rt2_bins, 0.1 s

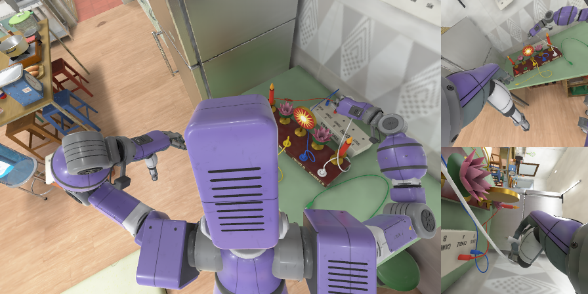R 649 -354 202, 89 -1 -46, 12 97 22, 1, tips 17 35 105, 19 57 108, 7 45 63, -10 43 55. L 267 217 429, 0 0 -100, -82 57 0, 96, tips 15 12 123, 21 -106 124, 4 -106 125, -13 -107 122. Base. Camera 28 -32 924, 49 19 -85, 8 -98 -17

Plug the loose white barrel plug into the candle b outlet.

0 134 118 117 119 125 126 255 128 128 128 128 128 128 128 128 128 128 128 128 128 128 128 128 128 128 0 128 128 128 128 128 128 128 128 128 128 128 128 128 128 128
